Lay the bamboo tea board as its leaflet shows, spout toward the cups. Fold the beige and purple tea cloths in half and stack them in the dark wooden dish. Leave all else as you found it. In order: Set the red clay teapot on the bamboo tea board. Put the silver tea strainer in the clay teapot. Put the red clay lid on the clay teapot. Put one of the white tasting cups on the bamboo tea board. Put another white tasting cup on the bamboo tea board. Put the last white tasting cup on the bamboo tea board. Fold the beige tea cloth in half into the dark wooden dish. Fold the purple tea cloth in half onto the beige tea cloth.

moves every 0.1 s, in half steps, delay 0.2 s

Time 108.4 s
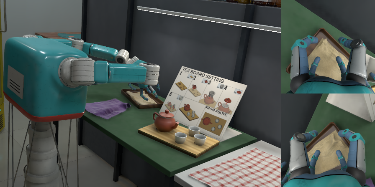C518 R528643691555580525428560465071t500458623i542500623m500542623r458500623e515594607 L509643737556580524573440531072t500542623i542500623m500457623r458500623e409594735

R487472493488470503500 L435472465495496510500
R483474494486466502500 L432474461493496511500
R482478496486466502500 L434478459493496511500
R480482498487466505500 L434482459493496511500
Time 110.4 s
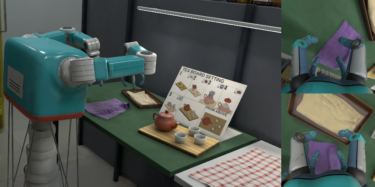C518 R498633694510598519515518403072t500457623i542500623m500543623r457500623e512583613 L449633689517598509582480554072t500542623i542500623m500457623r458500623e397580742

R447498508488466503500 L465498448493496511500
R447498506487468505500 L469498450493496511500
R445500504485468504500 L471500453493496511500
R447500504488470503500 L473500455495496510500
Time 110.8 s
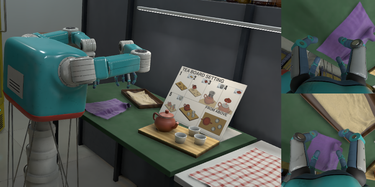C518 R488634696504599511538509408072t500458623i542500623m500543623r457500623e505583620 L442634678509600504581490557072t500542623i542500623m500457623r458500623e402579740

R451498505490474503500 L476498459495496510500
R462498502492480501500 L483498468
R474498501494486501500 L490498479498498504500
R486498501498492502500 L495498489
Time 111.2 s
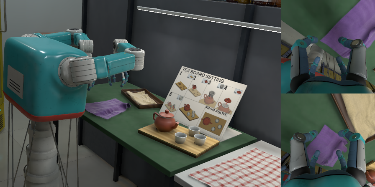C518 R477634697500600502557502418072t500457623i542500623m500543623r457500623e498583626 L436634669501600501580499560072t500542623i542500623m500457623r458500623e408580736

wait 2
L498498500
R500498498t500504500i496500500m500496500r504500500 L498500500t500496500i496500500m500504500r504500500
R500510498t500505500i495500500m500495500r505500500 L498510498500498500500t500495500i495500500m500505500r505500500
R500526496498498498500t500505500i495500500m500495500r505500500 L500526496500496500500t500495500i495500500m500505500r505500500
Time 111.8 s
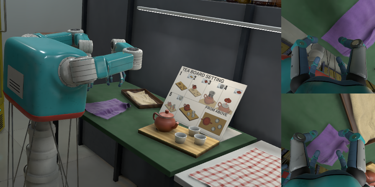C518 R474634697499600500561501421072t500457623i542500623m500543623r457500623e496583628 L435634667500600500580500561072t500542623i542500623m500457623r458500623e410580735

R501546494498494498500t500505500i495500500m500495500r505500500 L502546496500494500500t500495500i495500500m500505500r505500500
R503560494498492500500t500502500 L502560496500492498500t500498500
R503566494498494500500t500508499i489500498m500488498r511500498 L500566496500492498500t500492498i489500497m500511498r512500497
R503564494498494498500t500502499i497500499m500497499r503500499 L500564496500494498500t500498500i497500500m500503500r503500500
